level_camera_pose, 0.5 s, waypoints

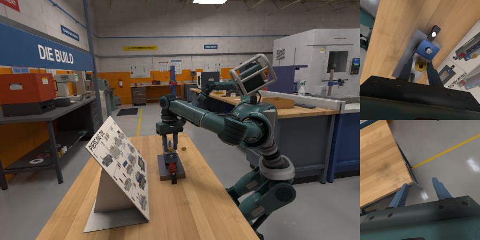R 97 260 1522, -63 77 6, 9 -1 100, 62. L -55 324 835, -1 100 0, -88 0 -48, 37. Base. Camera 445, -1 23 97, 100 4 0
R524565630437577506509499600062 L486581459499600500412500452037 B500500500

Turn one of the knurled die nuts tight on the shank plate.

R524565630436577507509499600062 L486581459499600500405499470002
